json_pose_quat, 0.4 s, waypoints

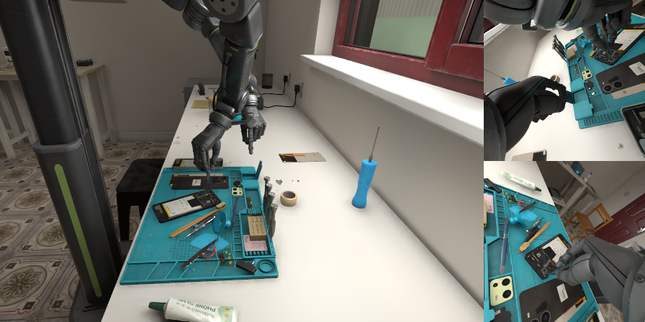R 281 -220 829, -1 0 -100, -87 -48 1, 2, tips 13 32 105, 20 46 105, 5 47 105, -8 35 52, -18 33 47. L 421 -119 842, -6 0 -100, -13 99 1, 0, tips 28 -65 79, 24 -89 104, 5 -33 54, -8 -32 49, -18 -31 46. Base. Camera 189 -866 1180, 24 86 -45, 96 -26 2
{"right": {"position": [0.281, -0.220, 0.829], "rotation": [0.003, 0.861, -0.508, -0.005], "gripper": 0.002, "thumb": [0.013, 0.032, 0.105], "index": [0.020, 0.046, 0.105], "middle": [0.005, 0.047, 0.105], "ring": [-0.008, 0.035, 0.052], "little": [-0.018, 0.033, 0.047]}, "left": {"position": [0.421, -0.119, 0.842], "rotation": [0.028, 0.063, -0.998, -0.003], "gripper": 0.000, "thumb": [0.028, -0.065, 0.079], "index": [0.024, -0.089, 0.104], "middle": [0.005, -0.033, 0.054], "ring": [-0.008, -0.032, 0.049], "little": [-0.018, -0.031, 0.046]}, "base": [0.000, 0.000, 0.000]}

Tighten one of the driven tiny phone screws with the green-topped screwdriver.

{"right": {"position": [0.281, -0.221, 0.828], "gripper": 0.000, "thumb": [0.014, 0.036, 0.103], "index": [0.020, 0.044, 0.104], "middle": [0.005, 0.046, 0.105]}, "left": {"position": [0.421, -0.120, 0.842], "index": [0.024, -0.092, 0.102]}}
